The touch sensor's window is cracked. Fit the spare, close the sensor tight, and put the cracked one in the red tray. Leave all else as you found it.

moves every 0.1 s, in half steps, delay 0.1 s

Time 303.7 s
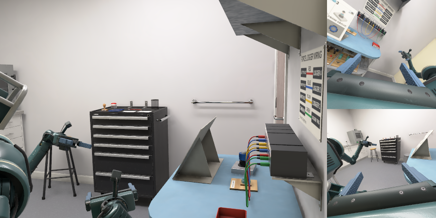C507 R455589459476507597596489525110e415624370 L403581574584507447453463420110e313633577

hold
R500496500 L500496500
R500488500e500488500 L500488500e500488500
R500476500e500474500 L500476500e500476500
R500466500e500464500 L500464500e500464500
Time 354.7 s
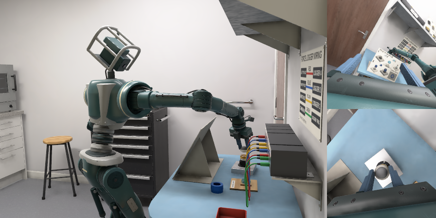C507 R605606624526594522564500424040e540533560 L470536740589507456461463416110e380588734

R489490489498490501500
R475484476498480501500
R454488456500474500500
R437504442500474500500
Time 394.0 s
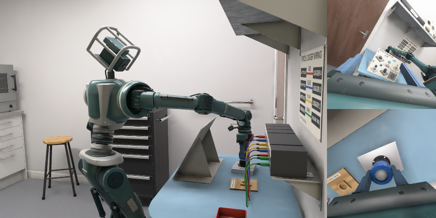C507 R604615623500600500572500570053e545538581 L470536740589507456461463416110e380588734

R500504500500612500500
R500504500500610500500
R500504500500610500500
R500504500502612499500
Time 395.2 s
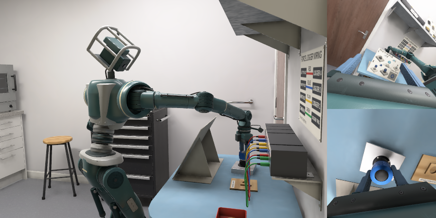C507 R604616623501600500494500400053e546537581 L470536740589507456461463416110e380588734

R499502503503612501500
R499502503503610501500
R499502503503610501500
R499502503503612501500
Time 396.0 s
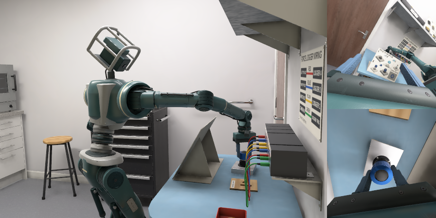C507 R604616623500600500401500515053e546535583 L470536740589507456461463416110e380588734

R501500502502524499500
hold
hold
R501500502502500499511
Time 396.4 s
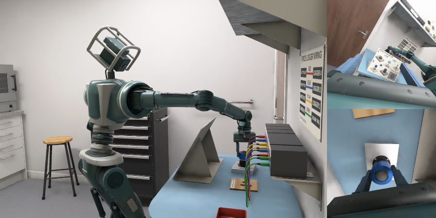C507 R604616623500600500402500519053e546535583 L470536740589507456461463416110e380588734

hold
hold
hold
R500502500500494500500
R500502500500456500500
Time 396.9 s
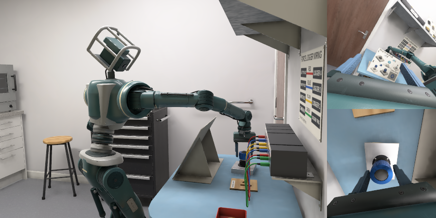C507 R604616623500600501402500517064e546535582 L470536740589507456461463416110e380588734

R500500500497414499500
R499500498497394499500
R500500500500392500500e501498502
R500500500500390500500
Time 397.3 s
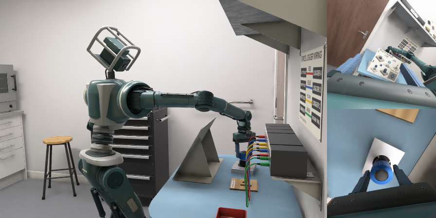C507 R604616623500600500413500451064e546535582 L470536740589507456461463416110e380588734

R501498502500390500500
R500500500500390500500
R502500499500390500500
R499500498500392500500
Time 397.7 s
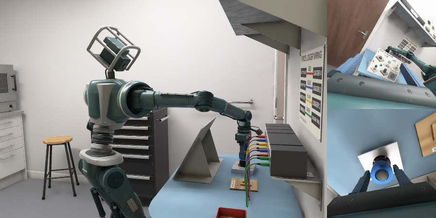C507 R604616623500600500466500406064e546536582 L470536740589507456461463416110e380588734

R499500498500390500500
R500500500500390500500
R500500500499392498500
R500500500499390498500
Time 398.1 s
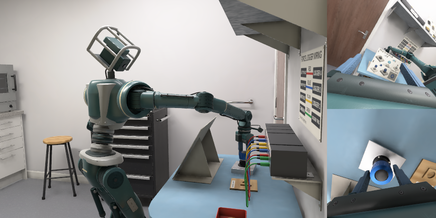C507 R604616623500600500544500410064e546537581 L470536740589507456461463416110e380588734

R500500500500390500500
R500500500500392500500
R500500500500390500500e500498500
R500500500500390500500
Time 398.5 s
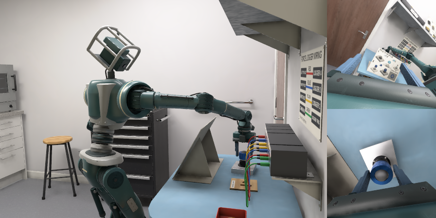C507 R604616623500600500598500478064e545538581 L470536740589507456461463416110e380588734

R500500500500390500500
R500500500500392500500
R499500498500390500500
R500500500500390500500
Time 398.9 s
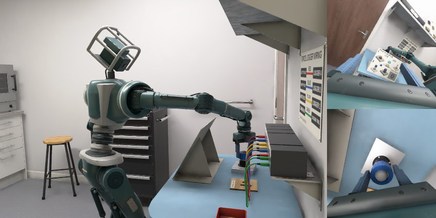C507 R604616623500600501583500555064e545539581 L470536740589507456461463416110e380588734

R500500500499390498500
R500500500499390498500
R500500500500398500500
R500500500498434501500
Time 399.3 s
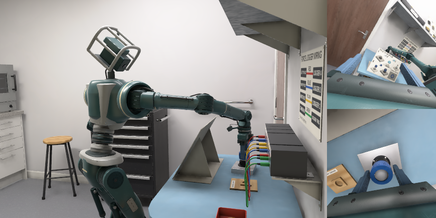C507 R604615623500600500528499596064e545539580 L470536740589507456461463416110e380588734

R501500502500476500500
R500500500500496500500
R500500500500500500460
R500500500500500500460
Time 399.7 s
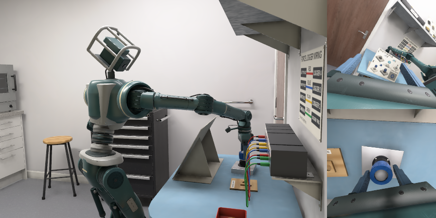C507 R604616623500600500509500600062e545540580 L470536740589507456461463416110e380588734

R500500500500500500460
R500500500500500500460
R500500500500508500490e502490504
R500500500500546500490e502490504
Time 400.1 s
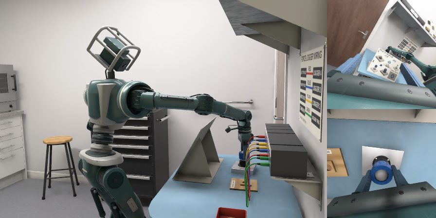C507 R604616623500600500511500599053e545539581 L470536740589507456461463416110e380588734

R500500500500586500490
R500500500500606500500
R500500500500608500500
R500500500500610500500
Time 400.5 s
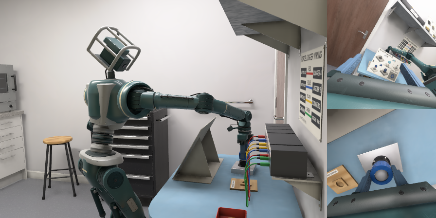C507 R604616623500600500571500570053e545538581 L470536740589507456461463416110e380588734

R500500500502612499500
R500500500502610499500
R499500498500608500500
R499500498500610500500
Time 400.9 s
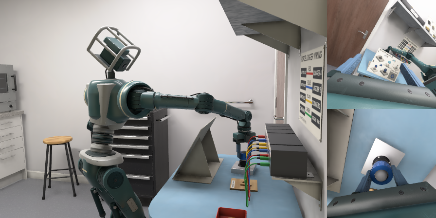C507 R604616623500600500600500497053e545538581 L470536740589507456461463416110e380588734

R499500498500610500500
R499500498500612500500e502488504
R499500498500612500500
R499500498500610500500
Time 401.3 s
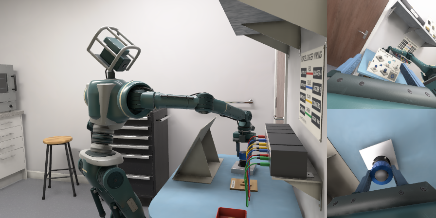C507 R604616623500600500574500433053e546537582 L470536740589507456461463416110e380588734

R497500499500610500500
R497500499500610500500
R497500499500610500500
R497500499502610499500
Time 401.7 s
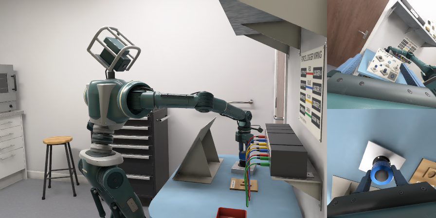C507 R604616623500600500493500400053e546536582 L470536740589507456461463416110e380588734

R497500499502608499500
R497500499503610501500
R498500501503612501500
R498500501500610500500
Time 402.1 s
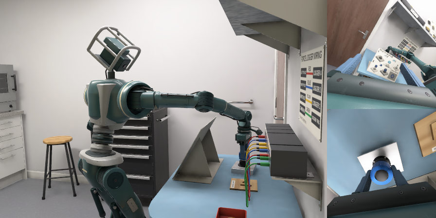C507 R604616623500600500430500428053e546536582 L470536740589507456461463416110e380588734

R500500500500608500500e500490504
R500502500502608499500
R500502500500602500500
R500500500500566500500
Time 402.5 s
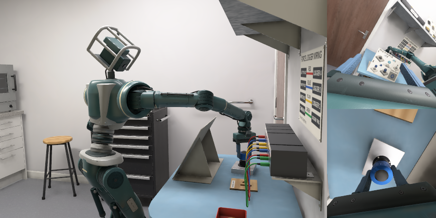C507 R604616623500600500400500508053e546535583 L470536740589507456461463416110e380588734

hold
R500500500500504500500
hold
hold
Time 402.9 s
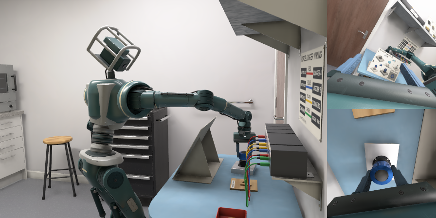C507 R604616623500600500402500519053e546535583 L470536740589507456461463416110e380588734

R500500500500500500511
hold
hold
hold
R500500500500492500500
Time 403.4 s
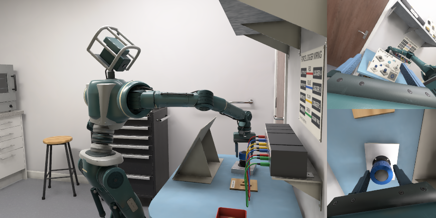C507 R604616623500600500402500519064e546535583 L470536740589507456461463416110e380588734

R500500500500456500500
R500500500500416500500
R500500500500394500500
R500500500500392500500
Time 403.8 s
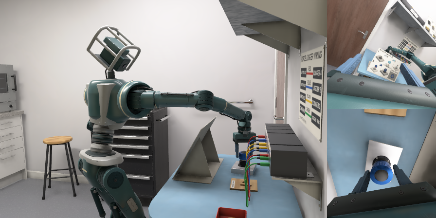C507 R604616623500600500405500468064e546535582 L470536740589507456461463416110e380588734

R500500500499392498500
R500500500499390498500
R500500500500390500500
R500500500500390500500
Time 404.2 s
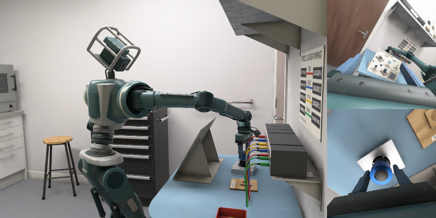C507 R604616623500600500457500410064e546537582 L470536740589507456461463416110e380588734

R500500500500392500500e500498500
R500500500500388500500
R501500502500388500500
R500500500500392500500
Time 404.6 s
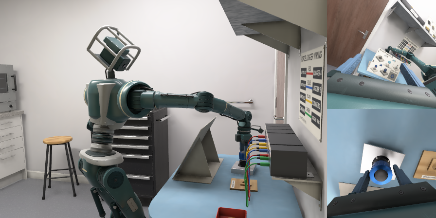C507 R604616623500600500534500406064e546537582 L470536740589507456461463416110e380588734

R500500500500390500500
R500500500499390498500
R500500500499390498500
R500500500500390500500
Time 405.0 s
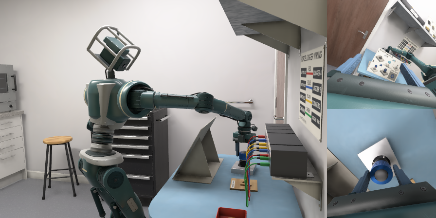C507 R604616623500600500591500459064e545538581 L470536740589507456461463416110e380588734

R500500500500390500500
R500500500500390500500
R500500500500390500500
R500500500498392501500e499498503
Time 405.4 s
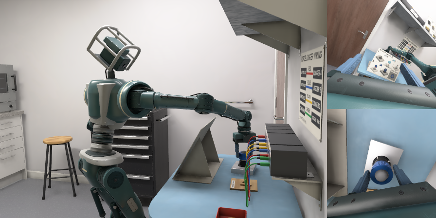C507 R604616623500600500596500528064e545539581 L470536740589507456461463416110e380588734

R500500500500390500500
R501500502500390500500
R500500500500388500500
R500500500500398500500
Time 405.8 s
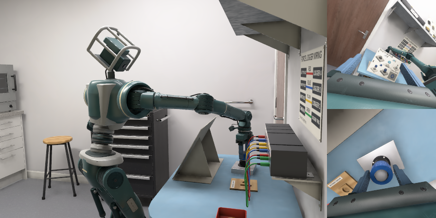C507 R604616623500600500538500593064e545539581 L470536740589507456461463416110e380588734

R500500500500434500500
hold
R500500500500496500500
R500500500500500500460
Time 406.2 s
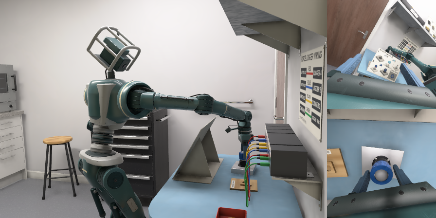C507 R604616623500600500509500600064e545540581 L470536740589507456461463416110e380588734

R500500500500500500460
R500500500500500500460
R500500500500500500460
R500500500500508500490
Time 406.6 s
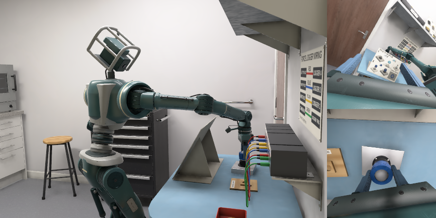C507 R604616623500600500509500600053e545540581 L470536740589507456461463416110e380588734

R500500500500544500490
R500500500500584500490e501492502
R500500500500608500500
R500500500500610500500
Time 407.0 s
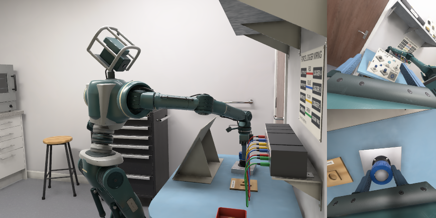C507 R604616623500600500557500582053e545539581 L470536740589507456461463416110e380588734

R500500500500610500500
R500500500500610500500
R500500500500610500500
R500500500500612500500
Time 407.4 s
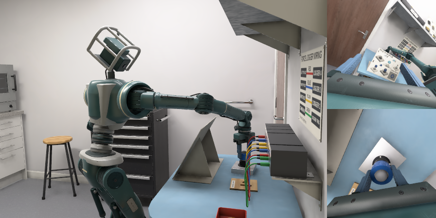C507 R604616623500600500599500517053e545539581 L470536740589507456461463416110e380588734

R500500500500610500500
R500500500500610500500e502494504
R500500500500610500500
R500500500500608500500
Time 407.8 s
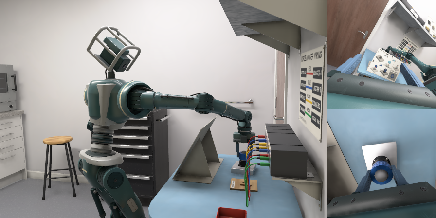C507 R604616623500600500581500441053e546538582 L470536740589507456461463416110e380588734

R500500500502610499500
R500500500502610499500
R500500500500610500500
R500500500500612500500e499492503
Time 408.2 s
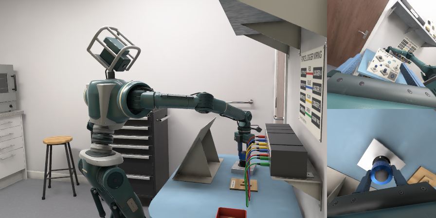C507 R604616623500600500523500403053e546537582 L470536740589507456461463416110e380588734

R500500500502610499500
R500500500502610499500
R500500500502610499500
R500500500502610499500
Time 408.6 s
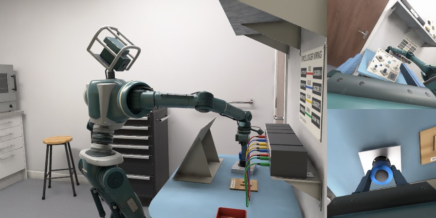C507 R604616623500600500446500416053e546536582 L470536740589507456461463416110e380588734

R500500500502610499500
R500500500502610499500e500490500
R500500500502610499500
R500500500502602499500
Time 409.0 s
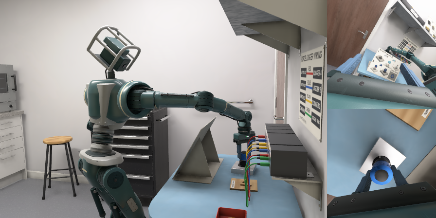C507 R604616623500600500400500490053e546535583 L470536740589507456461463416110e380588734

R500500500502566499500
hold
hold
hold
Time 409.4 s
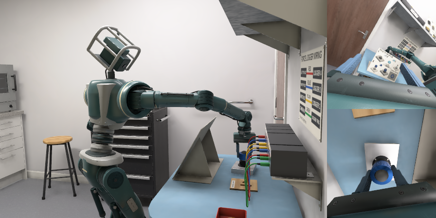C507 R604616623500600500402500519053e546535583 L470536740589507456461463416110e380588734

R500500500500500500511
hold
hold
hold
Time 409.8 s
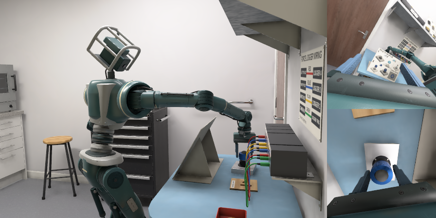C507 R604616623500600500402500519064e546535583 L470536740589507456461463416110e380588734

R502500499500476500500
R500500500499434498500
R500500500499402498500
R500500500500390500500
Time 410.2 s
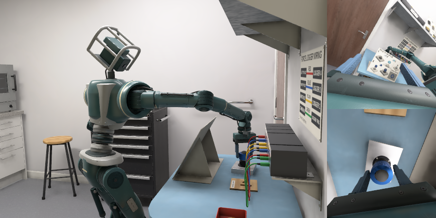C507 R604616623500600500402500479064e546535582 L470536740589507456461463416110e380588734

R500500500500390500500
R500500500500392500500
R500500500500390500500
R500500500500390500500
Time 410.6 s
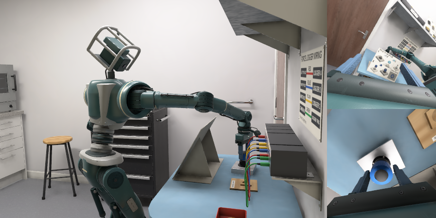C507 R604616623500600500456500410064e546537582 L470536740589507456461463416110e380588734

R500500500500390500500e501498502
R500500500500390500500
R501500502499392498500
R500500500499390498500
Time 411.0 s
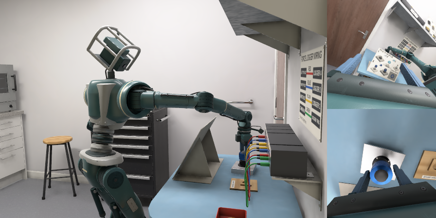C507 R604616623500600500525500403064e546537582 L470536740589507456461463416110e380588734

R500500500500390500500
R500500500500388500500
R500500500500392500500
R500500500500392500500
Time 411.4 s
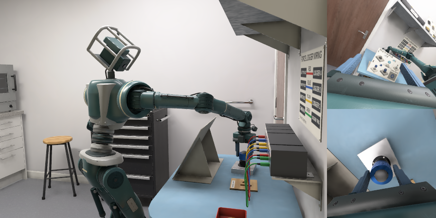C507 R604616623500600500587500451064e545538581 L470536740589507456461463416110e380588734

R500500500500392500500
R500500500500390500500
R500500500500390500500
R499500498499392498500e502494499
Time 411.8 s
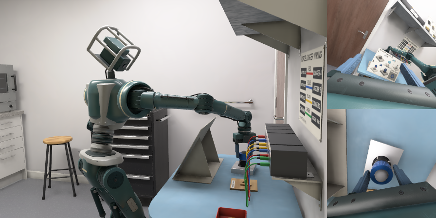C507 R604616623500600500593500538064e545539581 L470536740589507456461463416110e380588734

R500500500499390498500
R500500500500390500500
R500500500498390501500
R500500500500392500500
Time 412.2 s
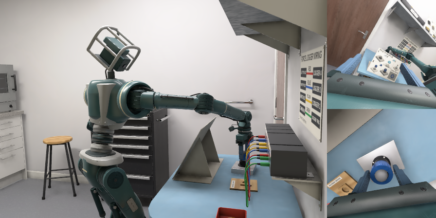C507 R604616623500600500547500588064e545539581 L470536740589507456461463416110e380588734

R498500501500414500500
R500502500500456500500
hold
R500500500
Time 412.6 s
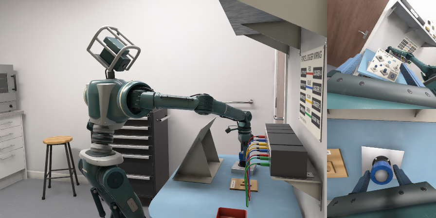C507 R604616623500600500509500600064e545539581 L470536740589507456461463416110e380588734

R500498500500500500460
R500498500500500500460
R500500500500500500460
R500500500500502500490
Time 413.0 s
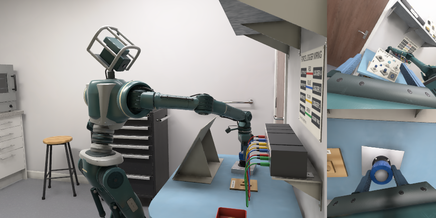C507 R604616623500600500509500600053e545539581 L470536740589507456461463416110e380588734

R500500500500500500490
R500500500500500500490
R500500500500524500500
R500500500500568500500
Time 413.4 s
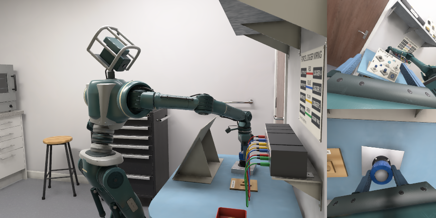C507 R604616623500600500522500598053e545539581 L470536740589507456461463416110e380588734

R500500500500598500500
R500500500500608500500
R500500500500608500500
R500500500500610500500e502492504
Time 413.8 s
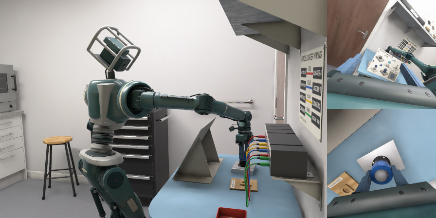C507 R604616623500600500578500562053e545539581 L470536740589507456461463416110e380588734

R500500500500610500500
R500502500500612500500
R500502500500612500500
R500500500502610499500
